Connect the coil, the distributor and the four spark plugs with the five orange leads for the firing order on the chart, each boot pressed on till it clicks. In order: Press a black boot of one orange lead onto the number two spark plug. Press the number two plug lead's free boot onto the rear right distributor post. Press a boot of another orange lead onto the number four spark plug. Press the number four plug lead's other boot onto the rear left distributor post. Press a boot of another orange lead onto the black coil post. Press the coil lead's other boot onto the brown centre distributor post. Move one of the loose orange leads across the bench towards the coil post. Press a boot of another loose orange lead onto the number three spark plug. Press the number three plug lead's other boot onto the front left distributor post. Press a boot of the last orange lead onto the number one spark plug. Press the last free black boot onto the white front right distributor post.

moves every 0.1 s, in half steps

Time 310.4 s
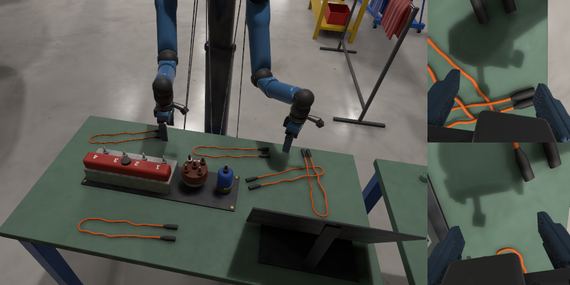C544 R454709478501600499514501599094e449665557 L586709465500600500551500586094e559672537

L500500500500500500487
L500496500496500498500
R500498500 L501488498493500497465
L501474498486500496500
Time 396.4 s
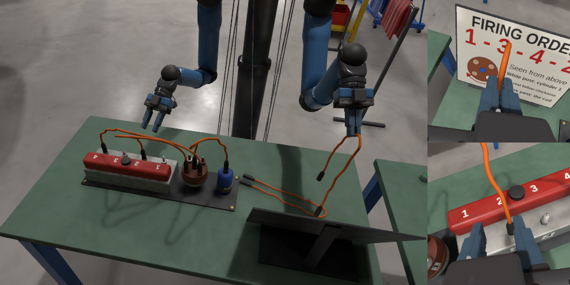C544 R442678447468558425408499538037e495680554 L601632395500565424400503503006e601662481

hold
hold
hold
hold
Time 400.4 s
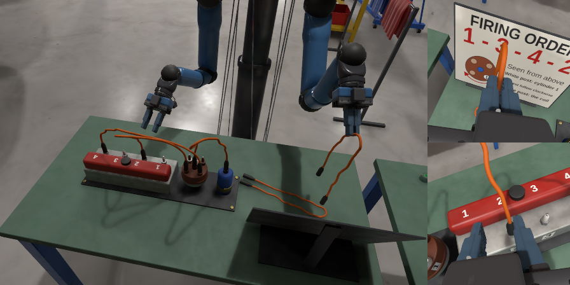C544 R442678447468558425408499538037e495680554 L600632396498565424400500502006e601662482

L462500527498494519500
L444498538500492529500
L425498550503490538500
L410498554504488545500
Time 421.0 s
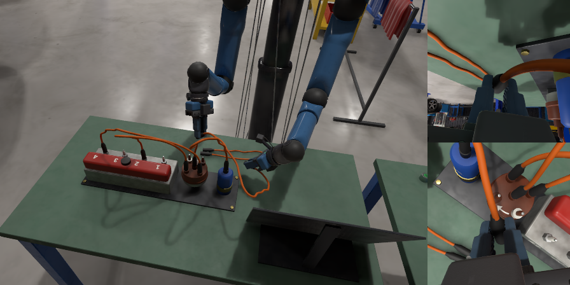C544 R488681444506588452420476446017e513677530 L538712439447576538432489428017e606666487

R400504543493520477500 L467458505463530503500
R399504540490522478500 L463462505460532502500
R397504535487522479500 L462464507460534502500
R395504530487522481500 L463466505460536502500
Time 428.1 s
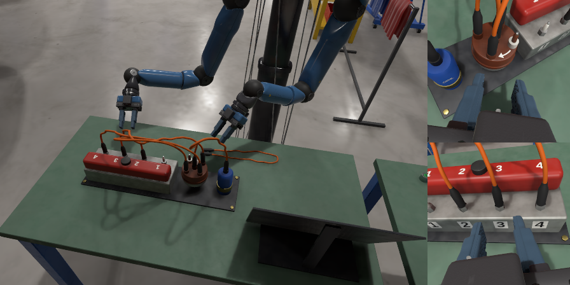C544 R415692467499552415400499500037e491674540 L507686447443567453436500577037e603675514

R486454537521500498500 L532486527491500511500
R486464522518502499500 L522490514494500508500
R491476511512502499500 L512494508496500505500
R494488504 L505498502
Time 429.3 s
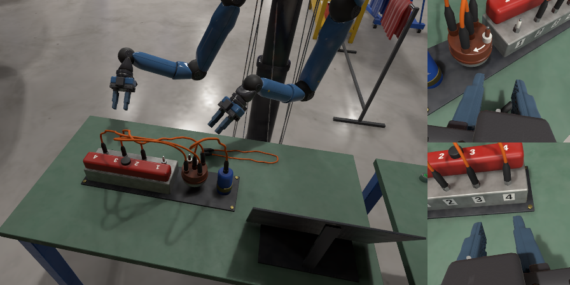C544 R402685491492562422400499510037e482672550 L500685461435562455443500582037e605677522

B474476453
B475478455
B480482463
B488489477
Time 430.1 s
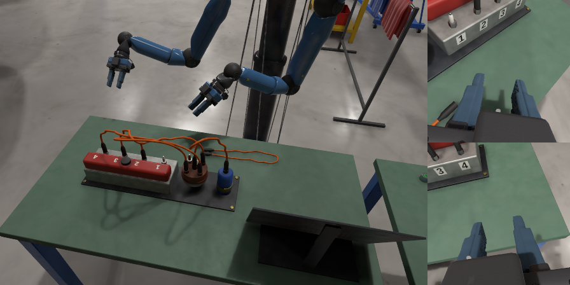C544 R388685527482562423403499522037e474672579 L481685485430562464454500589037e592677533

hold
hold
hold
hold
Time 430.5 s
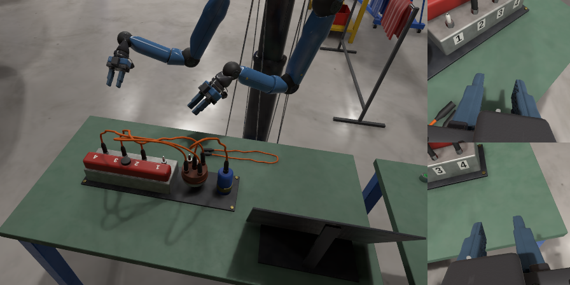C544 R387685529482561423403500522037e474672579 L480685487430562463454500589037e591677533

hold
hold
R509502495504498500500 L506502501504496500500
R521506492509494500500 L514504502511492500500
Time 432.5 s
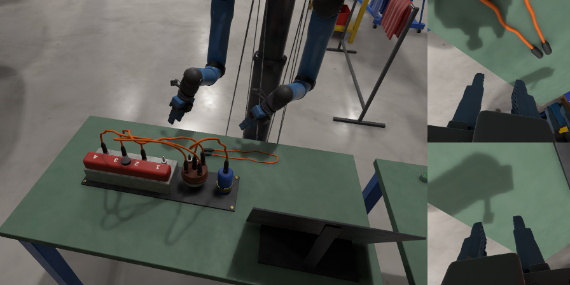C544 R463702488460592497445473421037e505678562 L540704484443581511433461437037e613680542

R585514446535462535500 L571520497551460503500
R585512446534464537500 L568520495549460504500
R583512445532468536500 L558518497542466503500
R581512446530472535500 L547514499534474502500
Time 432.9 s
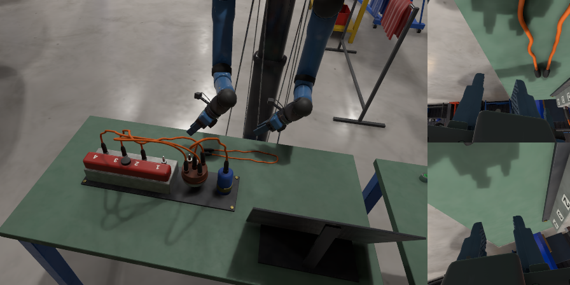C544 R482705476435576505474485405037e513675553 L554708484435573521456487411037e613680547

R574516452529474533500 L533508499525482502500
R564520460525480528500 L521504498514490502500
R549528469519486522500 L509504500506496501500
R531532479513492515500
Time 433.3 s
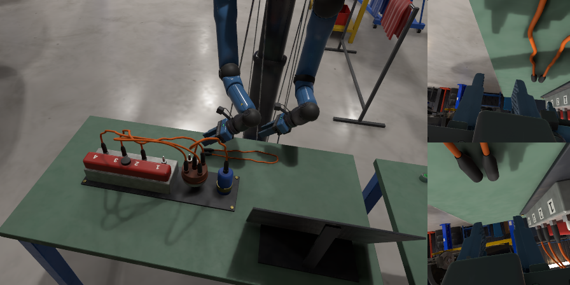C544 R495710468420559507490498401037e521670542 L558709483432570524462495407037e613680547

R516532489506496507500
R506530496502498501500
R502524501500500500500
R501514503
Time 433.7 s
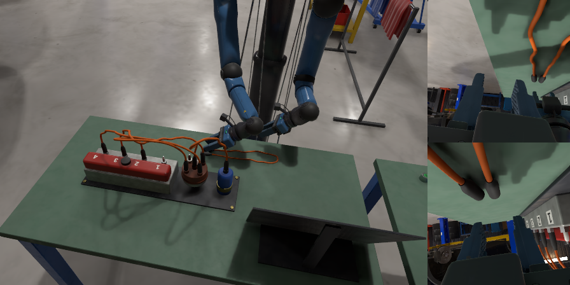C544 R496716467418557508490500400037e523668538 L558709483433570524462495408037e613680547

R500506500
R500502500
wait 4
R499500502 L499498502
hold
R497500501
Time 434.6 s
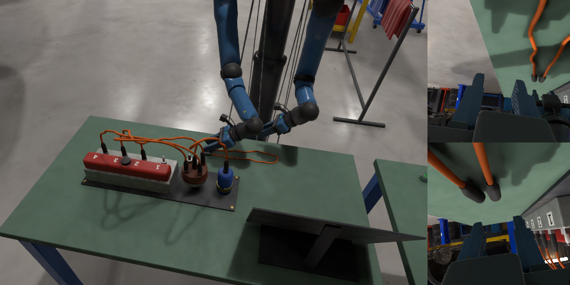C544 R496717467418557508490500400037e523668538 L558709483433570524462495408037e613680547

hold
hold
R510504498500500500497
R519512497502502501492 L500500500
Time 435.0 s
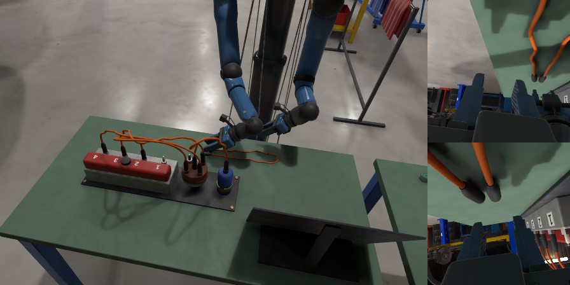C544 R496717467418557508490500400037e524668538 L558709484433570524462495408037e613680547

R527518494
R531522490500502500489
R526526492
R518528495501502498500
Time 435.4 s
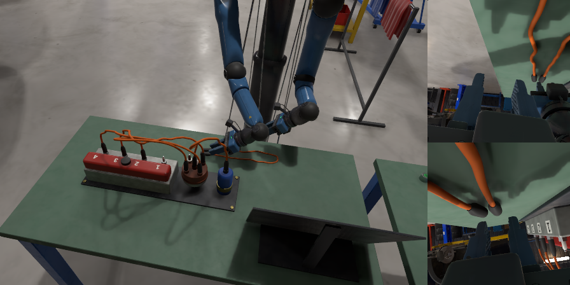C544 R502722465418557509489500401026e527664532 L558709483433570524462495408037e613680547

R507530499
R499526502
R486516507
R474506508
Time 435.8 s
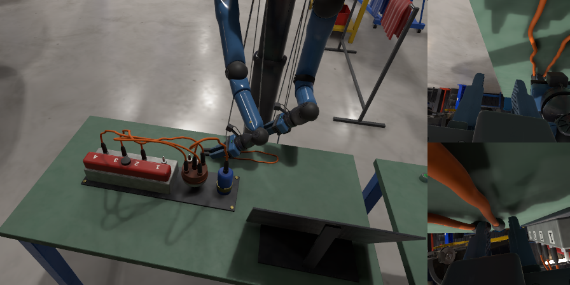C544 R502728466419557510488501401026e528662530 L558709483433570524462495408037e613680547

R465500509
R463498505
R472500505
R484502502
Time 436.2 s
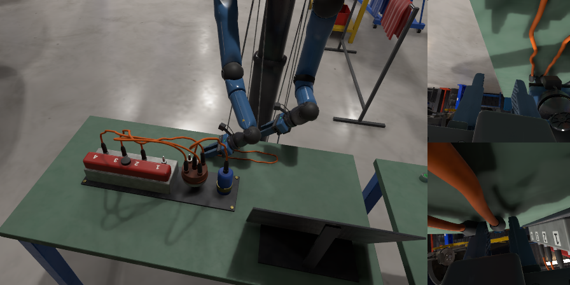C544 R495728467419557510488501401026e524665533 L558709484433570524462495408037e613680547

R493504501 L500500500
R497504501500500500474
R500502500
hold
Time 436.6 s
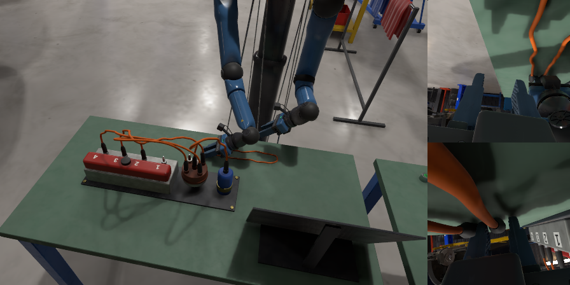C544 R494728467419557510488501401026e524665533 L558709483433570524462495408037e613680547

hold
hold
hold
R501500503
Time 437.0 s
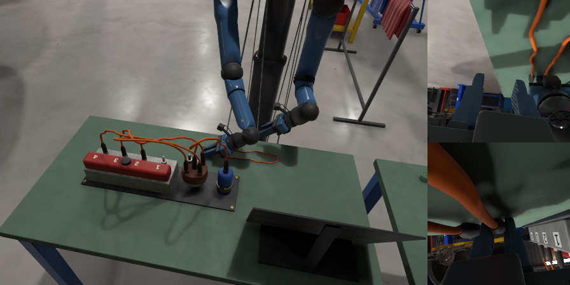C544 R494728467419557510488501401017e524665533 L558709483433570524462495408037e613680547

R500490500
R501478498499500497500 L498500499
R505460489499500488500 L487500499
R511450476497500477500 L475500498501500498500
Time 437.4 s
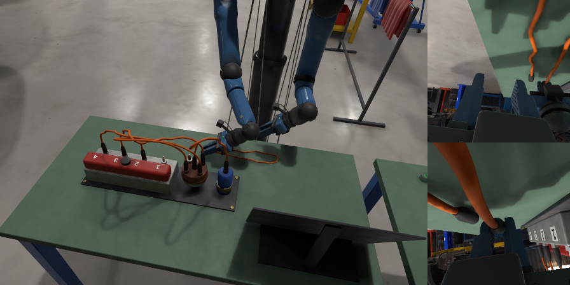C544 R495722465423563509489501401017e523667535 L556709483433570524462495408037e613680547

R521446459494502460500 L455500493501502498500
R530448443492502444500 L435502489
R535450432492500433500 L418504488503502499500
R537452427492500429500 L406504485503504499500
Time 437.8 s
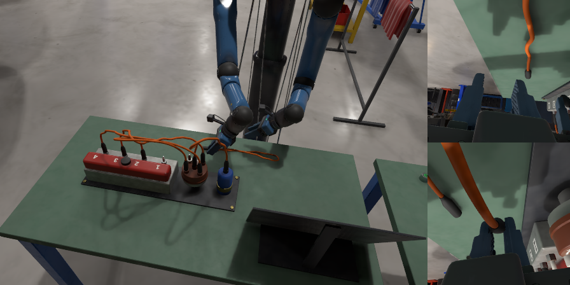C544 R502711452457590506488501401017e519664530 L540710481434571526460497408037e611680540

R538450425490500428500 L400504484503504499500
R540448426490500428500 L400502484503502499500
R539448432491502431500 L400502484503502499500
R535452441492502439500 L402504485501502498500
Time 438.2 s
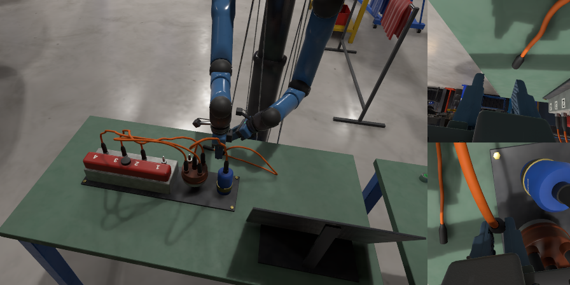C544 R510700437508600500488501401017e510654517 L518711477436571529458500409037e602678527

R525464459493500456500 L412508487500502500500
R516478474495500472500 L424512488500502500500
R508490488498502486500 L445518491500502500500
L468520494
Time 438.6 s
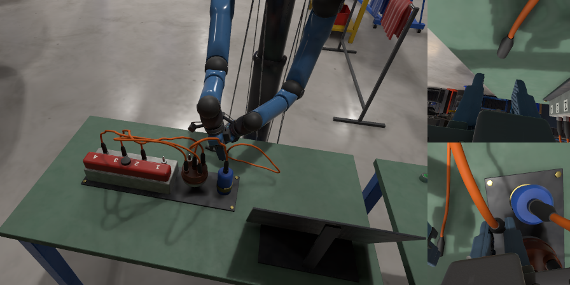C544 R513696432526597497488500401017e505648513 L503715475437571531456500410037e592675518

L486518498
L496512500
L500506500
hold
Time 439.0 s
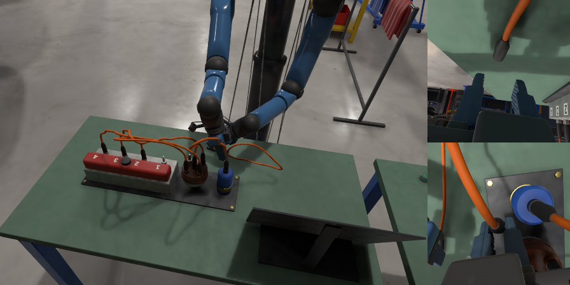C544 R513696432526597497488500401017e505648513 L502717475437571531456500410037e591675517

hold
hold
hold
hold
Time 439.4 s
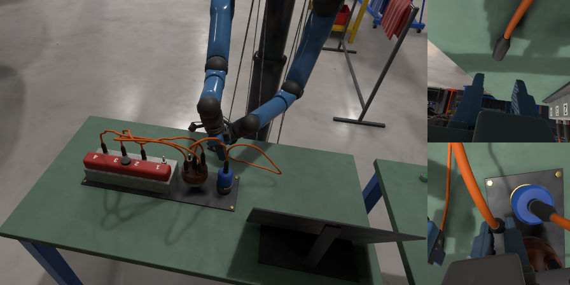C544 R513696432526597497488500401017e505648513 L502717474437571531456500410037e591675517

hold
hold
hold
hold
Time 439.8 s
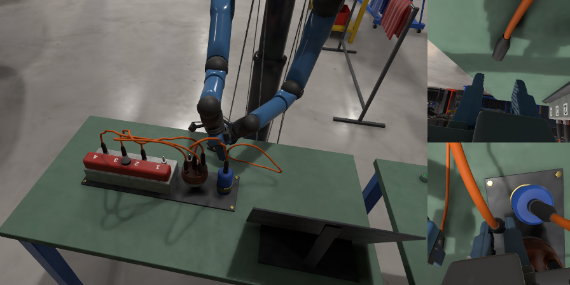C544 R513696432526597497488500401017e505648513 L502717474437571531456500410037e591675517

L502508501502502501500
L501520503502504501497
L503530503500508500500
L502540505500510500500
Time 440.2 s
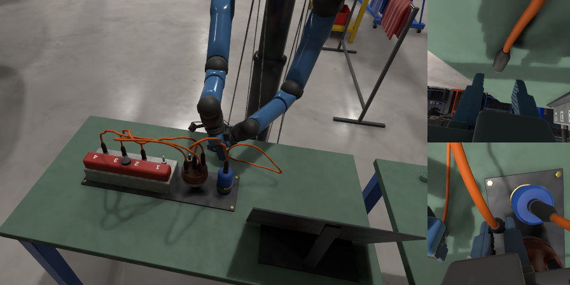C544 R513696432526597497488500401017e505648513 L502722475438571534452500412037e591674516

L501538503
L501530503500502500500
L502520501
L500512500
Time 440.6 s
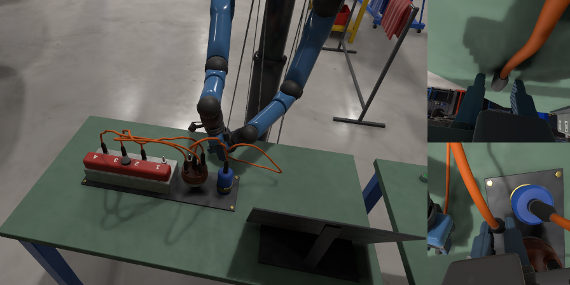C544 R513696432526597497488500401017e505648513 L502729475439570536451501413034e589673515

hold
hold
hold
L499502502500500500466
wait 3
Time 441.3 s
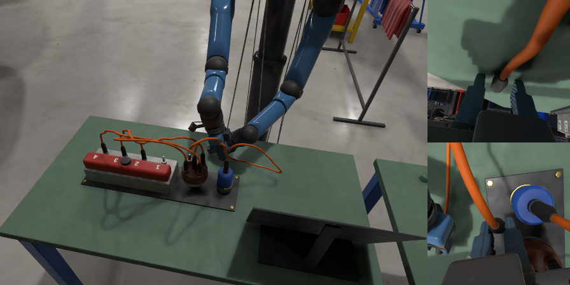C544 R513696432526597497488500401017e505648513 L502729475438570535451500413034e590673515

hold
hold
L501502503
hold
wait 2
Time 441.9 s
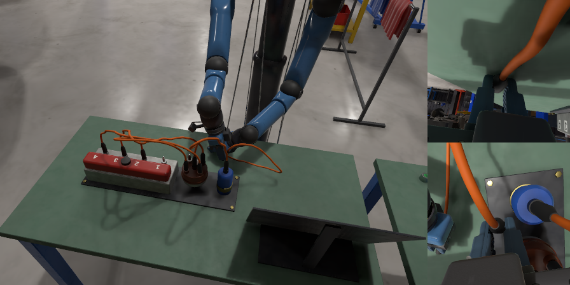C544 R513696432526597497488500401017e505648513 L502729475438570535451500413016e590674515

R496496509500504500500
R492494518498508499500
R485492533494516499500
R476488544492524499500
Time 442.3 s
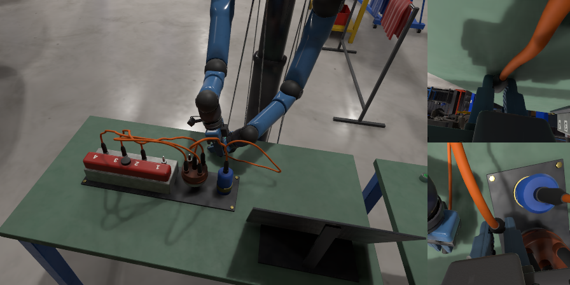C544 R511694437525596491478497402017e505654518 L502729475438570535451500413016e590674515

R468484553492532499500
R461482559490538498500
R456484559490542498500
R455484552493542497500 L501500503
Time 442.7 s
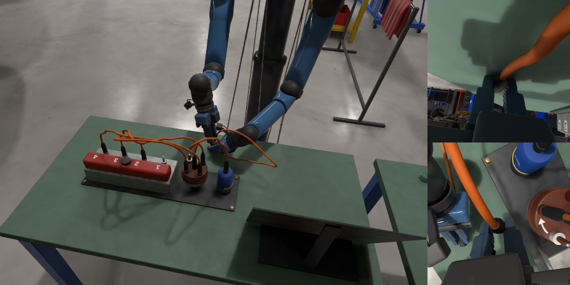C544 R502690450521595477450490414017e503666533 L502729475438570535451500413016e590674515

R451484542494542495500 L501492503
R448486534495542496500 L500480500
R448490527498540495500 L499460497496502498500
R448492523500538496500 L498444495492504499500
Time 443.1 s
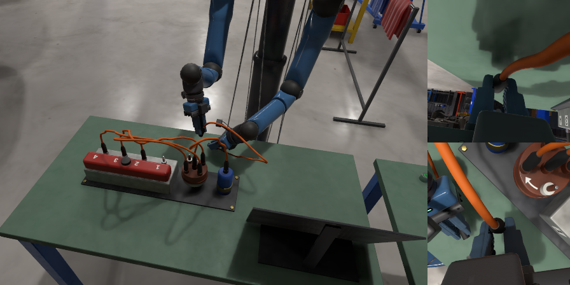C544 R490688457516593468426490434017e501670543 L502722475439572534450499414016e590674515

R446492518501538494500 L493436490484510497500
R443492514499540493500 L489430486475518498500
R442494507499540493500 L484434477461526494500
R443496501499538493500 L482442472451532491500
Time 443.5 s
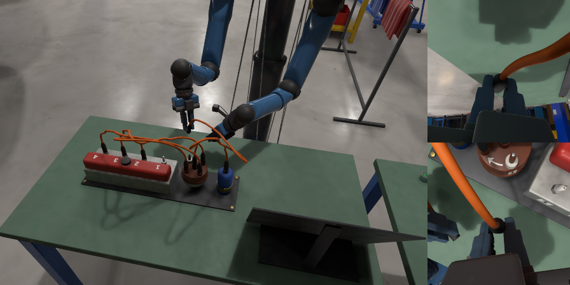C544 R477686459511592463409494459017e498671545 L500708471447581525437481425016e587672514

R440498491496538494500 L478446466446538489500
R439500479494538495500 L476450465444540488500
R440500467492538494500 L475448463441542485500
R443502457490534493500 L478450462442542483500
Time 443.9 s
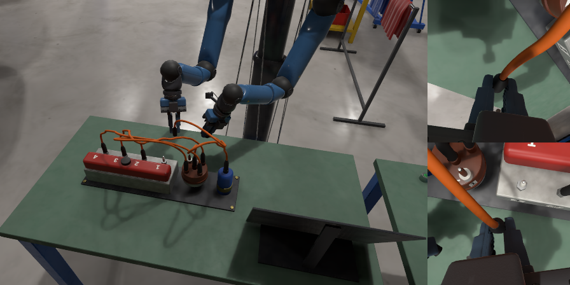C544 R464686453504590457401498487017e494670543 L494697463461592501415464462016e577668511

R449510447485526495500 L476452461442542483500
R459514440482520496500 L474454460441542480500
R472522444483512499500 L474454460443540477500
R484526451485506500500 L474456460443538475500
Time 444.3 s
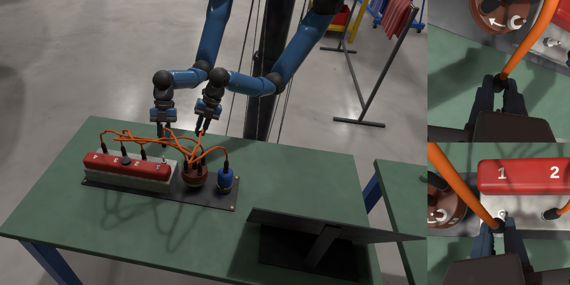C544 R456691441500585447400500500017e490667540 L489687454472591471404472506016e568664511

R494526469489502500500 L474462456445534476500
R498524484493500501500 L475470452449530477500
R501518494 L478480446453524483500
R503512499 L479492443461516489500
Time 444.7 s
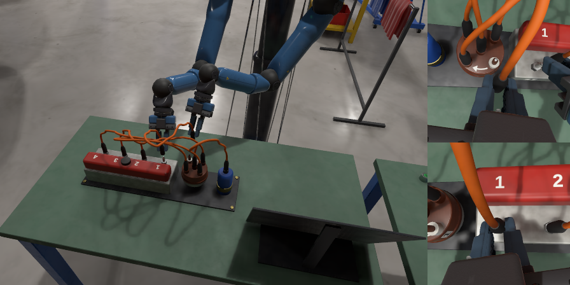C544 R455695437500582443400500501017e490667540 L483681442477580444405495532016e563661513

L485510445471508496500
L489524451479504502500
L495530467488502503500
L499528482494500504500
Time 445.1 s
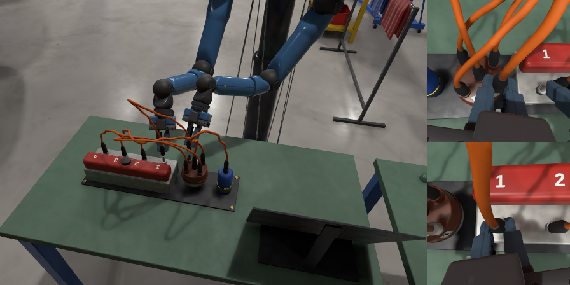C544 R455696437500582443400500501017e491667540 L481686433476572434406501535016e563660512

L501522494
R500498500 L500512500
L500504500
L500502500
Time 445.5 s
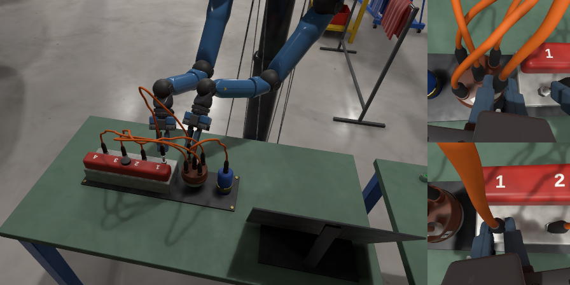C544 R455696437500582443400500501017e491667540 L481688433475571434406500535016e563661512

hold
hold
hold
hold
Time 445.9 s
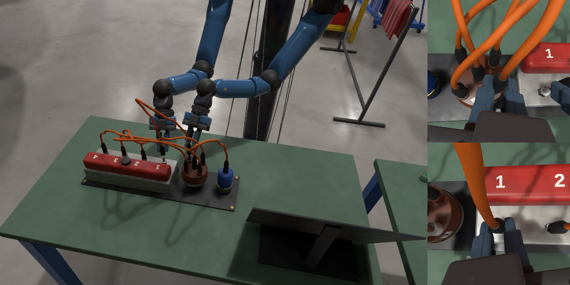C544 R455696437500582443400500501017e491667540 L481688433475571434406500535016e563661512

hold
hold
hold
hold
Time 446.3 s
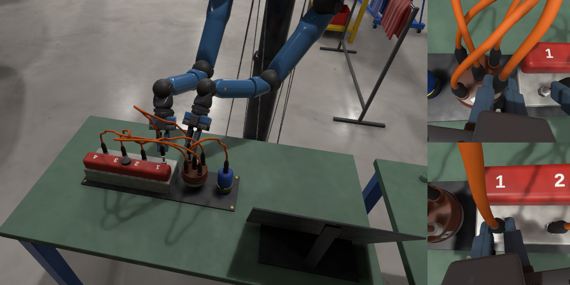C544 R455696437500582443400500501017e491667540 L481688433475571434406500535016e563661512

R502504501 L502502501
R502508501 L502506501503500499500
R502512501503500499500 L499512502504500500500
R499516502504500500500 L499516502504500500500
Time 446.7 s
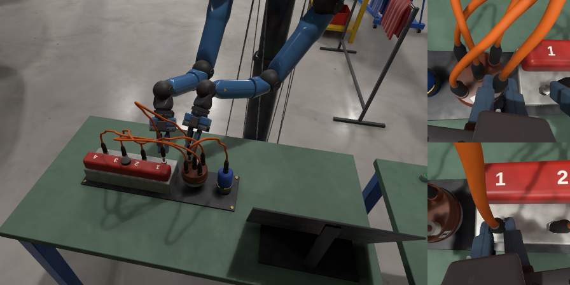C544 R455698437500583444400500501017e491667540 L481690433476573436406500535016e563661511

R500524500 L500526500503500499500
R502532501 L500534500
R502536501 L500536500
R501538503 L500538500
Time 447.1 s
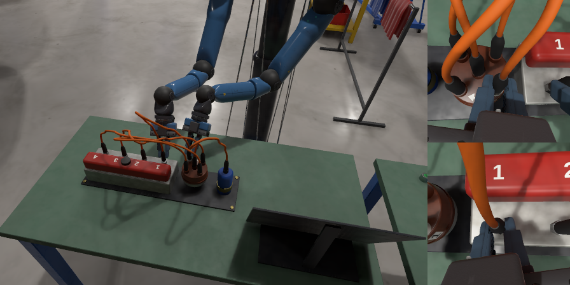C544 R455704437499583444400499501017e491667540 L481696433476572435406500535016e563661511

R501534503 L500534500
R501534503 L500534500
R501528503508498497500 L500526500
R501514503 L500514500
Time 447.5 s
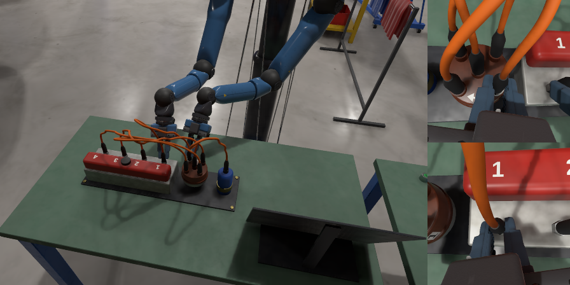C544 R455705437499582443400500501017e491668541 L481697433475571434406499535016e564661512

R501504503 L500506500
R501496503 L500496500
R501494503 L500494500
hold
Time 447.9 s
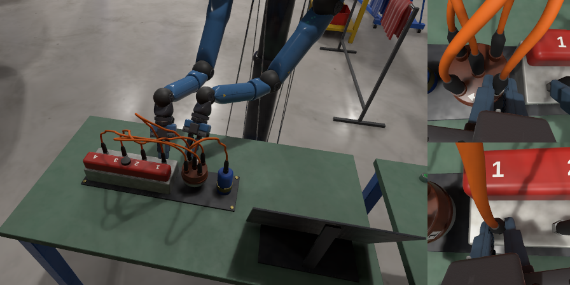C544 R455705437500583445400500500017e491668540 L481697433476573436406500535016e564661512

hold
hold
hold
hold
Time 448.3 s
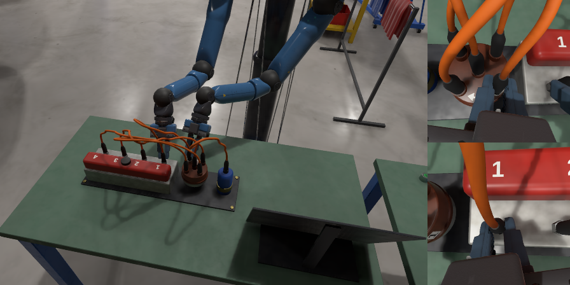C544 R455705437500584445400500500017e491667540 L481697433476573436406500535016e564661512

hold
hold
R501498503 L500500500
R501502503500500500510 L500504500500500500510
R501504503 L500506500
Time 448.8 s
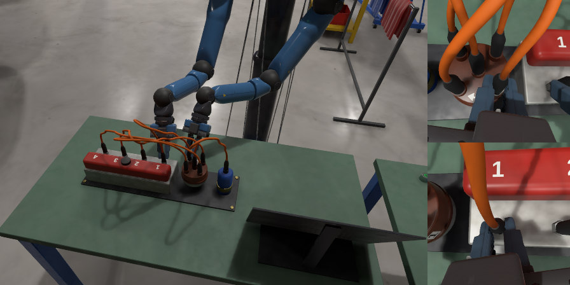C544 R455705437500583445400500500017e491667540 L481697433476573436406500535016e563661511

hold
hold
hold
hold
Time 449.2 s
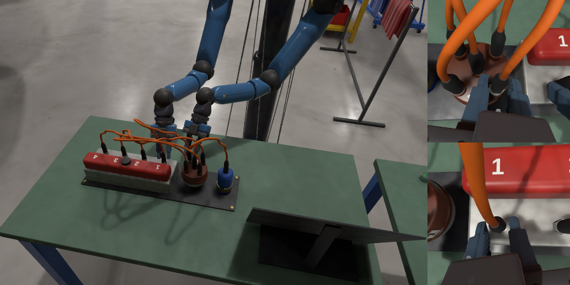C544 R455706437500584445400500500027e491667540 L481698433476573436406500535026e563661511

L501498503
R502492505 L503492508
R501484512 L505486513
R502476521 L509478524
